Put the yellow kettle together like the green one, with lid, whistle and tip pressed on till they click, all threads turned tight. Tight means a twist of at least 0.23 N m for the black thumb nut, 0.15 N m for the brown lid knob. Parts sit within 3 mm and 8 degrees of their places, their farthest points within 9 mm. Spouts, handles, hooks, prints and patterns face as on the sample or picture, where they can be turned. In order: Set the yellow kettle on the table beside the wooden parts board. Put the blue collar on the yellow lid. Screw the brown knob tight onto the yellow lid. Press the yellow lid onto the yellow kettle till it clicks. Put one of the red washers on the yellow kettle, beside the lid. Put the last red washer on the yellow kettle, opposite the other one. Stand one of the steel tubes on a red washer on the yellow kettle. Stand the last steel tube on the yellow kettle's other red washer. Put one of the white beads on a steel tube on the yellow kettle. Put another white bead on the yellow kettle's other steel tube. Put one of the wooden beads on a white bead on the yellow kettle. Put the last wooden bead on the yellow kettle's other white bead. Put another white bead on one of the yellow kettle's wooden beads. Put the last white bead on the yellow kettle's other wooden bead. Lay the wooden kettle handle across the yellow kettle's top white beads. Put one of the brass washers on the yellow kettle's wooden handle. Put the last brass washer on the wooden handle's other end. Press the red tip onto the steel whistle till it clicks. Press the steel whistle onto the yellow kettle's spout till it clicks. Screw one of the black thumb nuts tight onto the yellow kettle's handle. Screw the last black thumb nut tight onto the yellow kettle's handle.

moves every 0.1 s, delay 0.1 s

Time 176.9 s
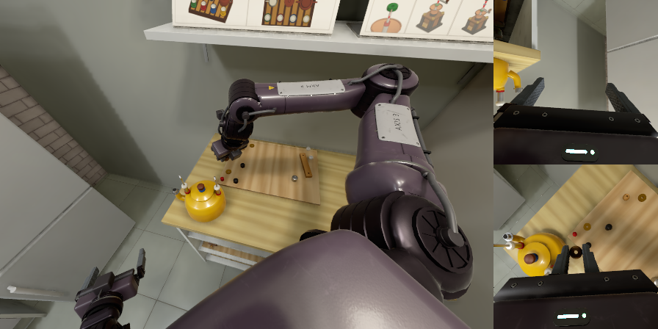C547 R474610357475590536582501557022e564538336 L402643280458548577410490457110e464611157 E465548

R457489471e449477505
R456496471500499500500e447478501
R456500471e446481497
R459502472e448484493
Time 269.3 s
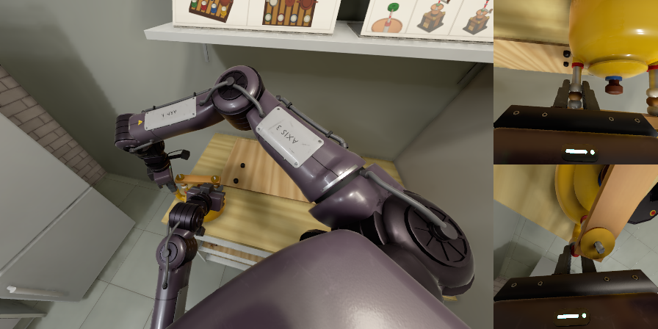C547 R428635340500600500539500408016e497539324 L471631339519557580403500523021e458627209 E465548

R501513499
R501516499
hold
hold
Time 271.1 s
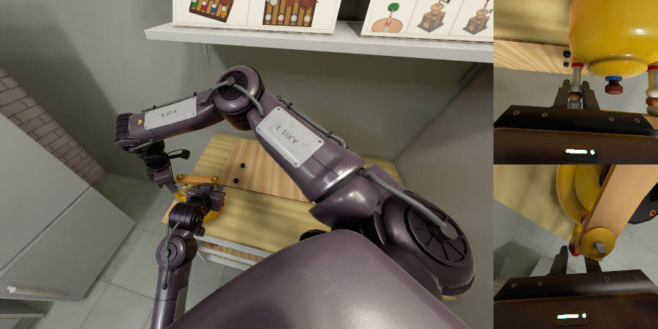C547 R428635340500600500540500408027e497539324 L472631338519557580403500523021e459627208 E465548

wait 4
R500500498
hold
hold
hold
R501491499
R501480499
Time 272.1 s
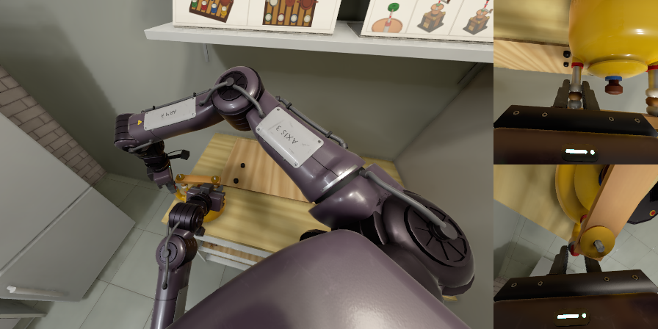C547 R428634340500600500540500408027e497538324 L472631338519557580403500524021e459627208 E465548

R501466499
R502456499500500500509
R503452501e504474493
R505457502500498500500e504475492
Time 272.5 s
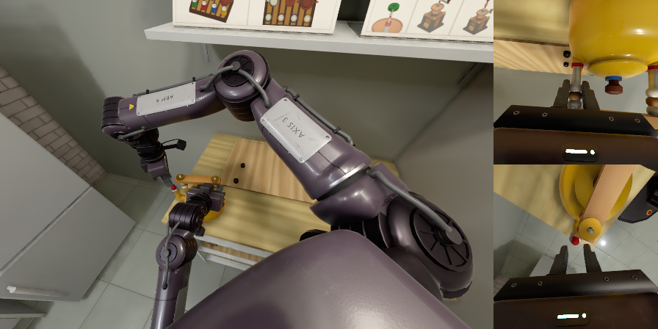C547 R428619340500600500540500408027e500528322 L472631338519557580403500524021e459627208 E465548

R509472505500491500500
R512487508500486500500
R515496511500483500500
R516499512500482500500
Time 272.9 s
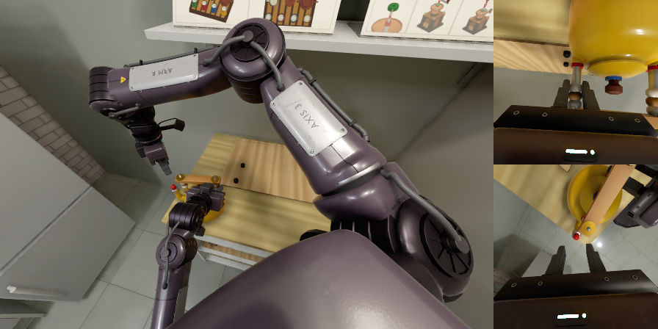C547 R432608342500600500550500413036e503523322 L471631338519557580403500523021e459627209 E465548

R517500512500483500500
R518501511500483500500
R519502512500483499500
R520503514500483500500
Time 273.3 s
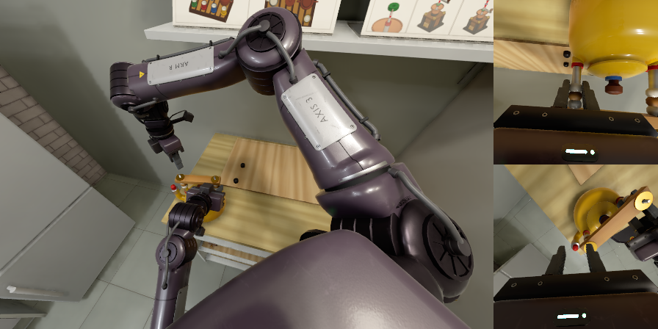C547 R439608348500600500572500430036e509520325 L471631338519557580403500523021e459627208 E465548

R521506515500482500500
R521508515500482500500e512504508
R517508512500482500500e510506508
R514507509500482500500e507507507
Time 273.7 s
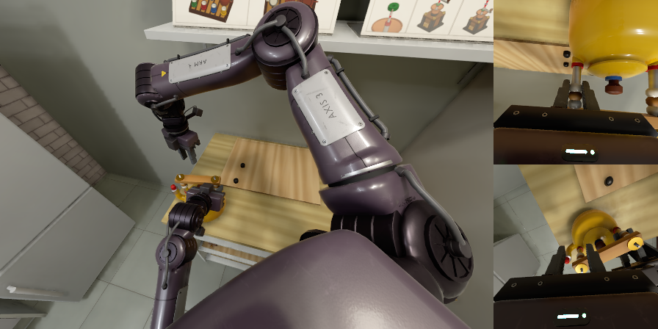C547 R448611355500600500588500452036e516520327 L471631338519557580403500523021e459627208 E465548

R512508508500483500500e506508506
R513509508500483500500e507507505
R515511510501483500500e508508506
R516513511501483500500e509511508
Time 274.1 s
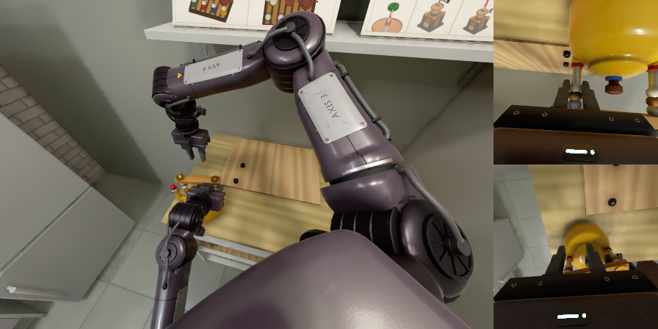C548 R454615359500600499597500477036e520522330 L471631338519557580403500523021e459627208 E465548

R517514511500483500500e510513509
R516513511500483500500e508512507
R516513512500483500500e507509505
R516513512500482500500e507509505
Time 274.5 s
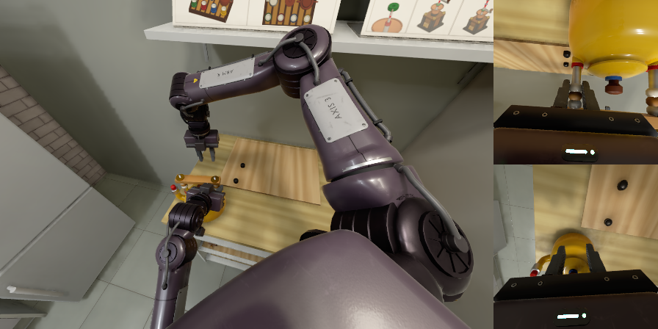C548 R461621364500600500600500504036e525527334 L471631338519557580403500523021e458627208 E465548

R516513511500482500500e508512506
R517514511500483500500e508514506
R516513511501483500500e508512505
R516513511501483500500e508513505
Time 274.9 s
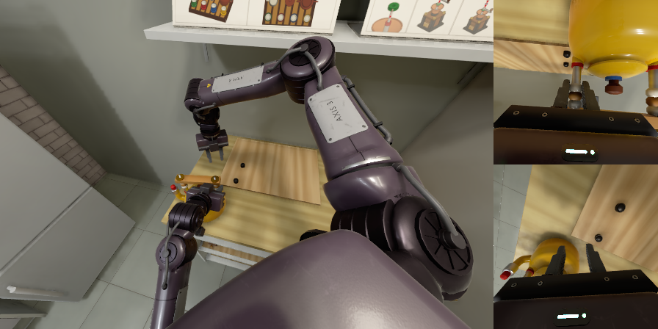C548 R468627370500600499595500530036e530531336 L471631338519557580403500523021e458627208 E465548

R516513511500483500500e507514505
R517513511500483500500e505512504
R516513511500483500500e505510503
R515513511500483500500e504512503
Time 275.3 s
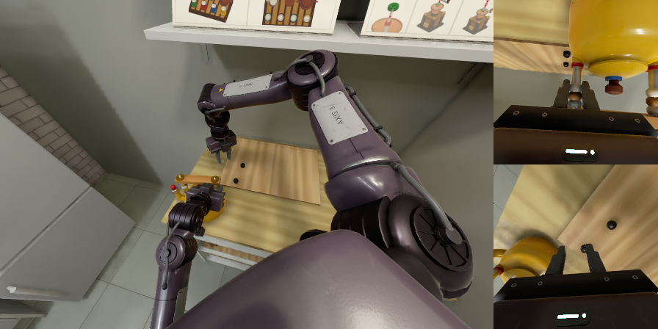C548 R475634375500600500584500554036e534536338 L471631338519557580403500523021e458627208 E465548

R516513511500483500500e505513503
R516513511500482500500e505512502
R516513511501482500500e505512502
R516513511501483500500e504513502
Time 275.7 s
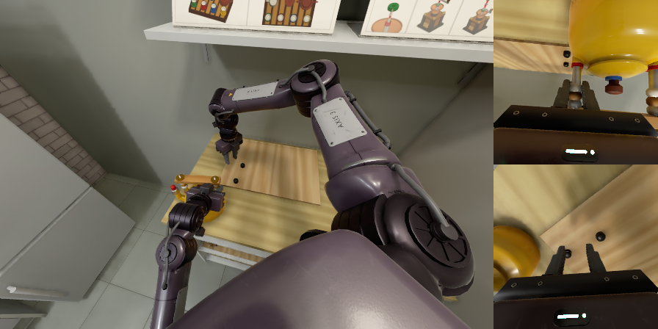C548 R482640381500600499567500574036e537541339 L471631338519557580403500523021e458627208 E465548

R516513511500483500500e502513502
R516513511500483500500e500510501
R515512510500484500500e500510501
R513510509500486500500e502514502
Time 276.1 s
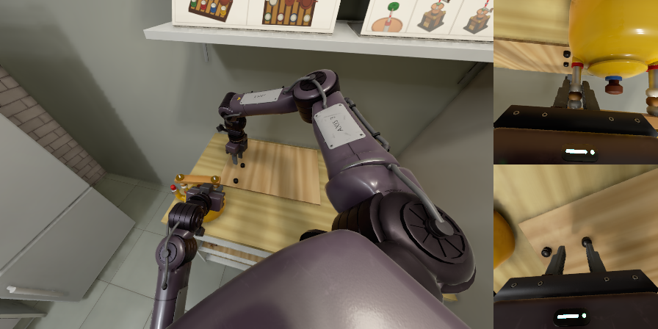C548 R490646386500600500545500589036e539545340 L471631338519557580403500523021e458627208 E465548

R510507506500490500500e500512501
R506504503500493500500e499508501
R502501501e498505501
R501500499e498503501
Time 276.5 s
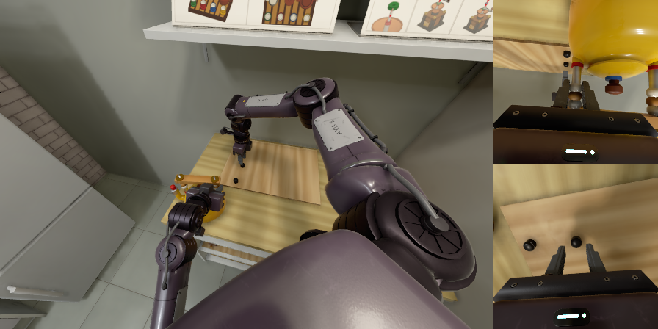C548 R494650390500600499529501596036e541550340 L471631338519557580403500523021e458627208 E465548

Re497499501
hold
hold
hold
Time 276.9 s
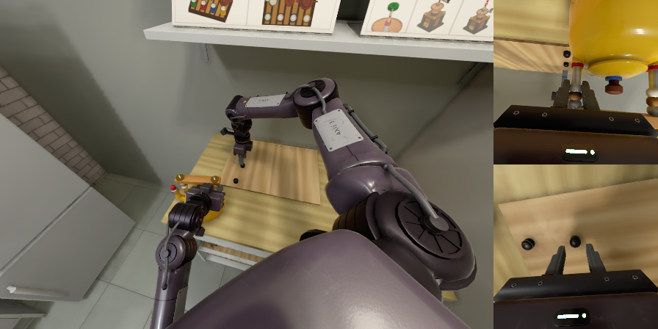C548 R494650390500600500529500596036e541550340 L471631338519557580403500523021e458627208 E465548

hold
R499499498
R499498498
hold
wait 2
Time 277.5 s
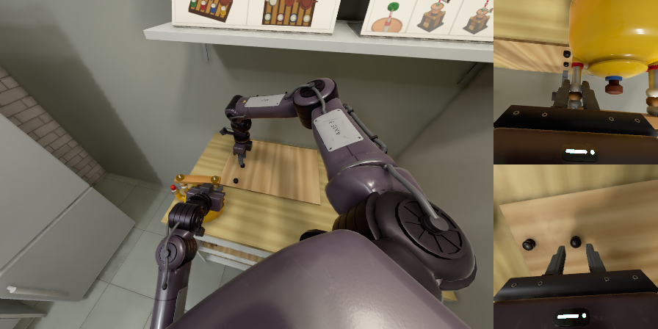C548 R494650390500600499529500596036e541549340 L471631338519557580403500523021e458627208 E465548

R500506498501500500500
R500512498
R500514498
R500513499
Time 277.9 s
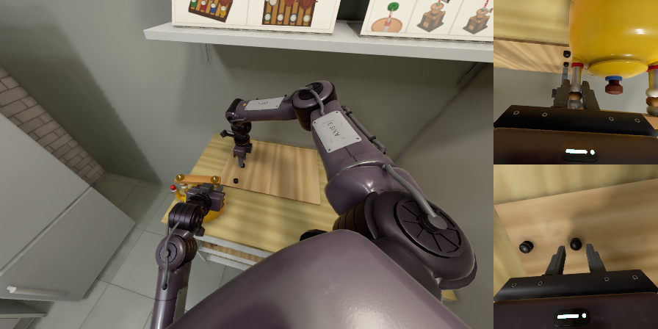C548 R494654390500600500529500596036e540551340 L471631338519557580403500523021e458627208 E465548

R500512499
R500510498
R500505498
hold
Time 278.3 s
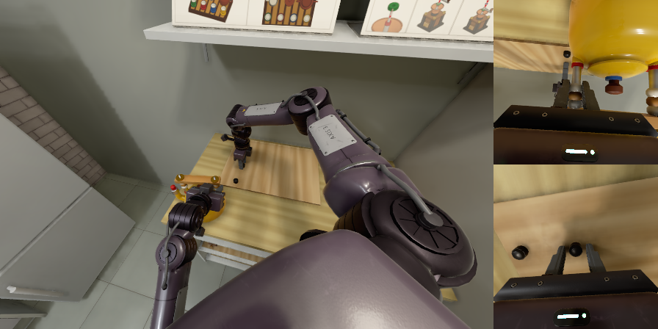C548 R494659390500600500529500596036e539554340 L471631338519557580403500523021e458627208 E465548

hold
R500499498500500500464
hold
hold
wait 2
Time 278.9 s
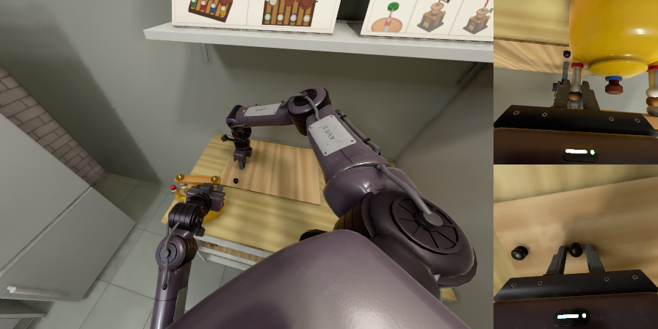C548 R494659390500600500529500596026e539555340 L471631338519557580403500523021e458627208 E465548

hold
hold
hold
R500490499
R500480498
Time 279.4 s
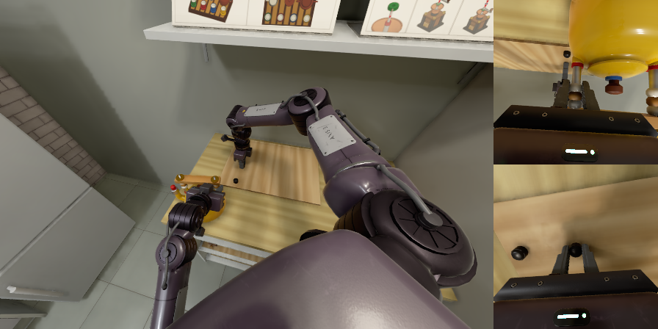C548 R494658390500600500529500596021e539554340 L471631338519557580403500523021e458627208 E465548

R497469494500498500500
R494463490500494500500
R492467485500489500500
R489474480500484500500
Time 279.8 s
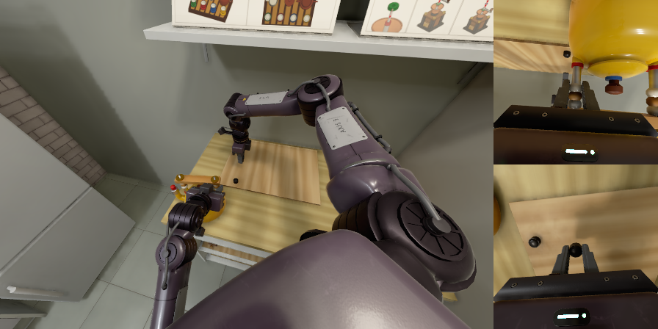C548 R492645387500600500522500597021e542548340 L471631338519557580403500523021e458627208 E465548

R487476477500482500500
R485475475500481500500
R485475475499481500500
R486475475499482499500
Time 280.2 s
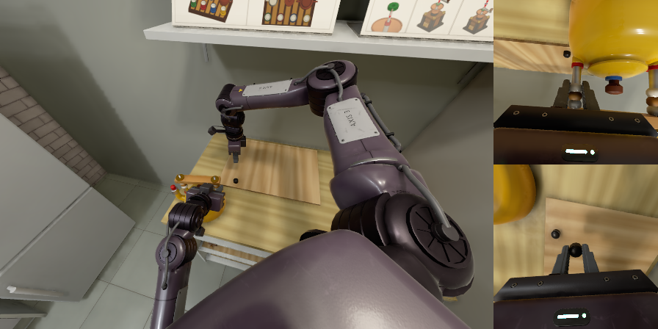C548 R486635377499600501495499600021e545540339 L471631338519557580403500523021e458627208 E465548

R485475475500482500500
R485475475500481500500
R485475476500481500500
R485475475500482500500
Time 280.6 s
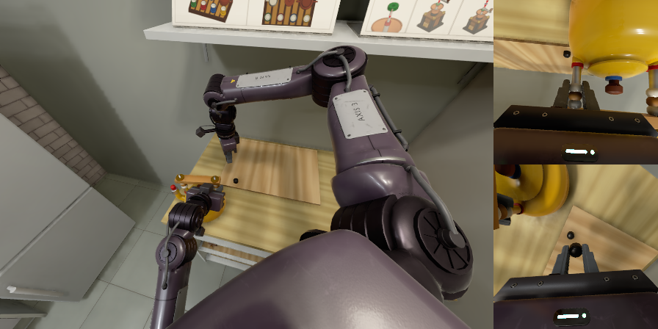C548 R480624367500600500467500594021e545534338 L471631338519557580403500523021e458627208 E465548

R485475475500482500500
R486476476500482500500e489480493
R487480479500482500500e488477491
R488483480500481499500
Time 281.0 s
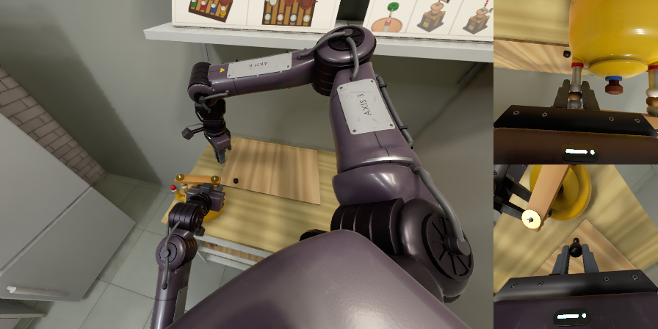C548 R473613357499600501442499581021e542526335 L471631338519557580403500523021e458627208 E465548

R486485476499481500500
R482487471499481500500
R481492473500481500500
R481497477500481500500
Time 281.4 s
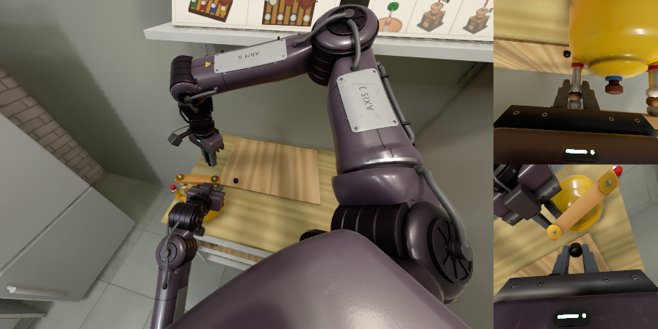C548 R466608347500600500421500561021e538520333 L471631338519557580403500523021e458627208 E465548

R480501485500482500500
R478502491500482500500
R477501496500481500500
R476500500500481501500
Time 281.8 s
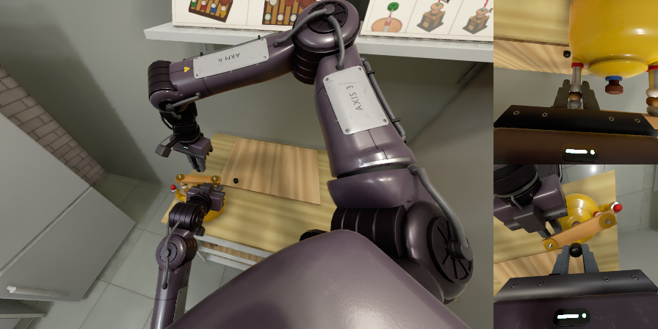C547 R457608341500600500407500536021e530519331 L471631338519557580403500523021e458627209 E465548

R475501503500482501500
R475502504500482500500
R475501504501483500500
R478500504501485500500
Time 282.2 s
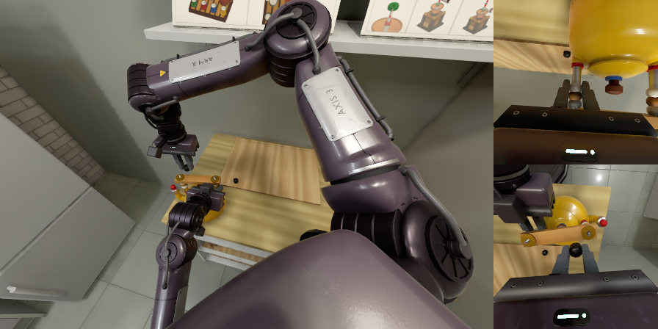C548 R446609343500600500400500508021e518519328 L471631338519557580403500523021e458627208 E465548

R484500503500489500500e480496488
R490500502500493501500e486493489
Re493496493
R500499499500499500500
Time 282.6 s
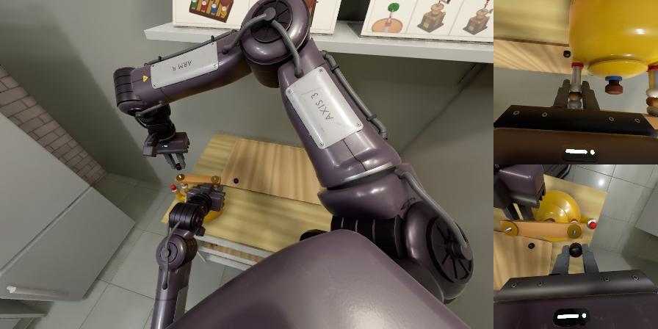C547 R440609345500600500400500493021e510517323 L472631338520557580403500524021e459627208 E465548

R501499499
hold
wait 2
R501500493
R502501486
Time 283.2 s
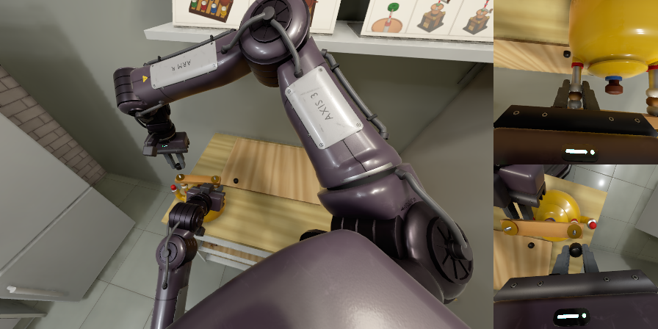C548 R440609345500600500400500493021e510517323 L472631338519557580403500524021e459627208 E465548

R502502484
R501502487
R501503492
R501504496
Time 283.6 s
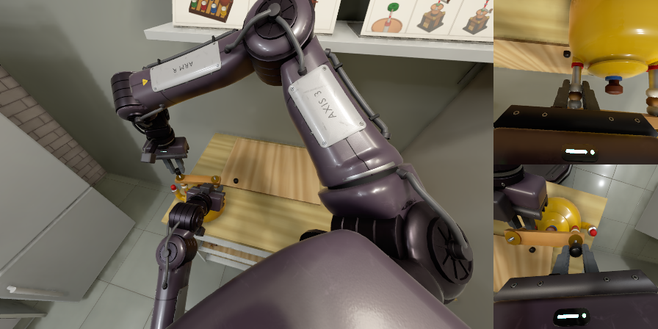C547 R440610340500600500400500493021e511516323 L471631338519557580403500523021e459627208 E465548

R500504498
R500504499
R500506499
R500507499
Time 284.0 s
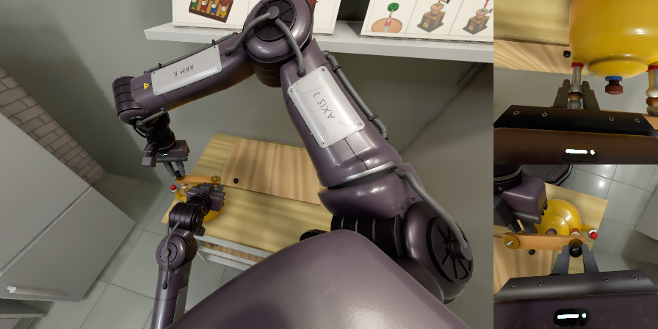C547 R440613339500600500400500493021e511517324 L471631338519557580403500524021e459627208 E465548

R501505498
hold
hold
R500501499500523500500
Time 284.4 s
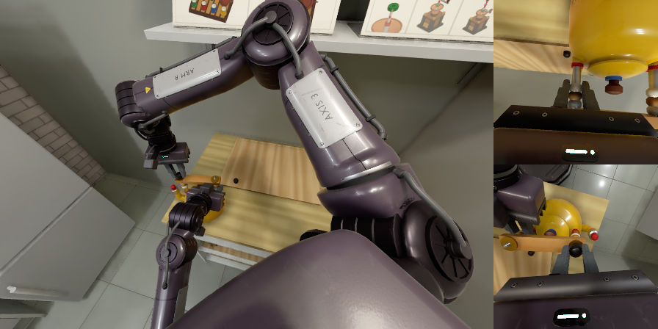C547 R440614339500600500400500493021e511518324 L471631338519557580403500523021e459627208 E465548

R500501498500546500500
R500501499500554500500
R500501499500555500500
R500501499500556500500
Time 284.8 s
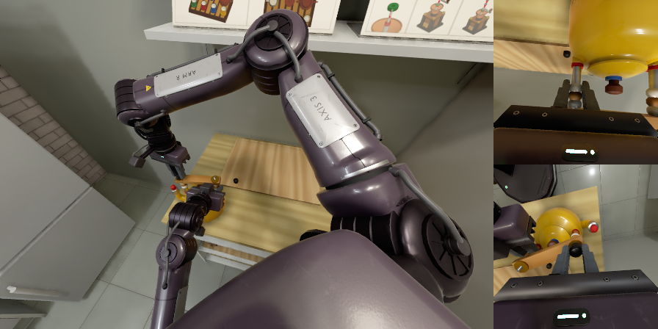C547 R440614339500600500411500545021e511522326 L471631338519557580403500523021e458627208 E465548

R500501499500556500500e497507502
R500501499500555500500e498503500
R500501499500555500500e498502500
R500501499500555500500e497501499
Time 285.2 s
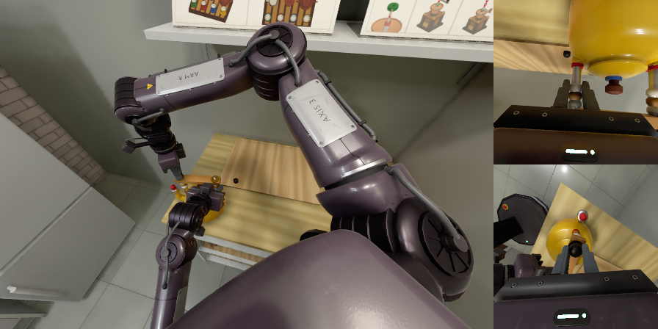C547 R440614339500600500474500597021e512525328 L471631338519557580403500523021e458627209 E465548

R500501499500555500500e497503500
R500501499500555500500e497502500
R500501499500556500500e497502500
R500501499500556500500e497501499
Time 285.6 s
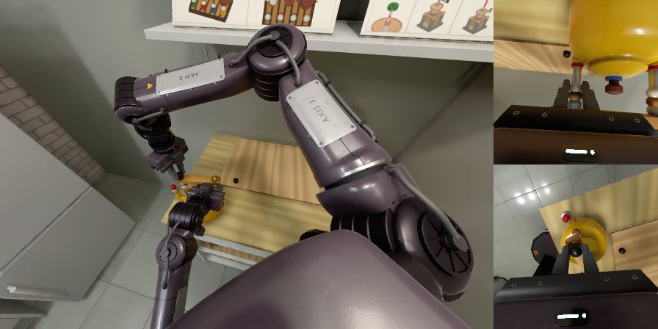C547 R440614339500600500554500584021e512525328 L471631338519557580403500523021e458627209 E465548

R500501499500555500500e497501499
R500501499500555500500e497503500
R500501499500555500500e497502500
R500501499500555500500e498502500
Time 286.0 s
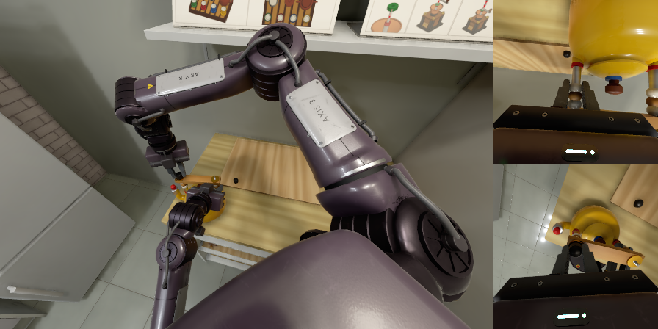C547 R440614339500600500599500517021e512525328 L471631338519557580403500523021e458627209 E465548

R500501499500555500500e498502500
R500501499500555500500e498501499
R500501499500556500500e498502500
R500501499500555500500e497501499
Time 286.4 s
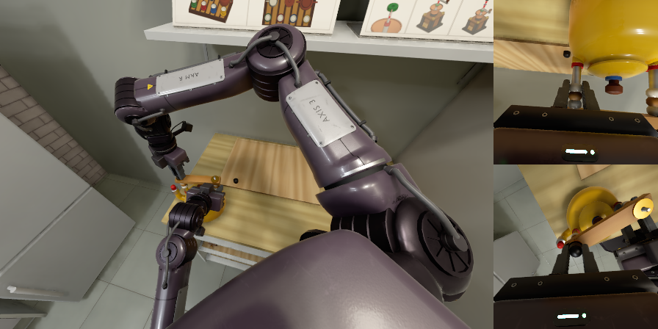C547 R440614339500600500572500430021e512525328 L471631338519557580403500523021e458627209 E465548

R500501498500555500500e498502500
R500501498500555500500e499502500
R500501498500555500500e497501499
R500501498500555500500e499502500
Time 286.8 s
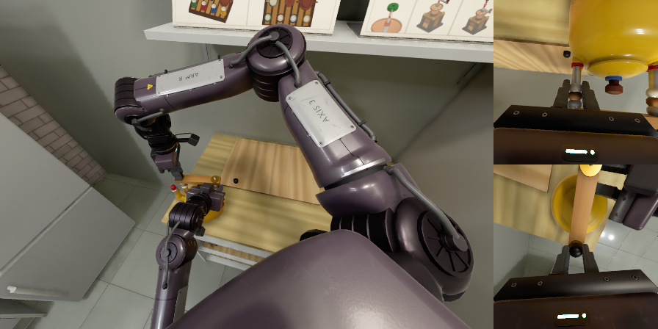C547 R440614339500600500507500400021e512525328 L471631338519557580403500523021e458627209 E465548

R500501498500555500500e499501500
R500501498500555500500
R500501498500551500512e499509503
R500501499500532500500
